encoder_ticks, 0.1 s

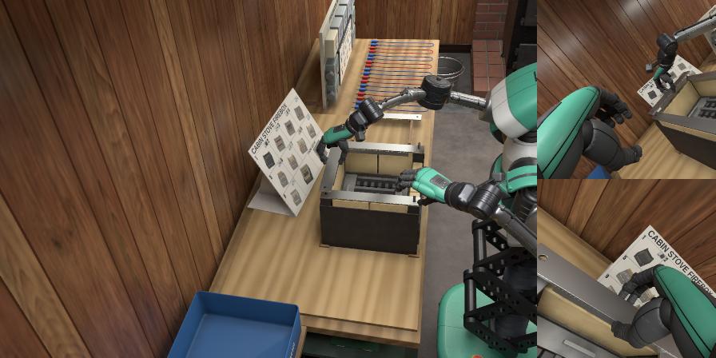R joints 112 4 -82 64 63 -83 58, 627 65 258, 8 -1 -100, 100 1 8, 32, tips 16 23 124, 24 70 126, 6 70 125, -10 43 56, -22 42 51. L joints 103 111 -51 115 136 -63 -20, 361 361 406, 47 -33 -82, -68 46 -57, 42, tips 15 -18 125, 22 -75 126, 4 -75 125, -13 -76 122, -28 -77 109. Torso joints 238. Base. Camera 347 1456 1360, 27 -73 -63, -96 -26 -11
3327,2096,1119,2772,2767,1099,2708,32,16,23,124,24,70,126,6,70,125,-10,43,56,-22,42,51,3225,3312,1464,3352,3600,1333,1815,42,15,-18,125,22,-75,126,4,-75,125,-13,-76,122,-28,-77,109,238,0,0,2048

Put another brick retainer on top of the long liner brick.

3323,2101,1117,2780,2765,1100,2712,18,19,52,115,22,55,121,5,57,120,-11,43,56,-22,42,51,3225,3312,1466,3352,3600,1333,1816,42,15,-18,125,21,-75,126,4,-75,125,-13,-75,122,-28,-77,109,238,0,0,2048
